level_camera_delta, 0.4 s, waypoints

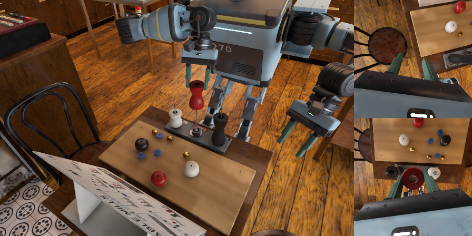R 49 417 636, -10 94 -32, -95 0 30, 52. L 300 484 406, -41 88 -25, -53 0 85, 50. Base. Camera 1430, -3 66 75, 100 5 0

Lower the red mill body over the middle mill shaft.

R500573500499500500490 L500500500501500499500
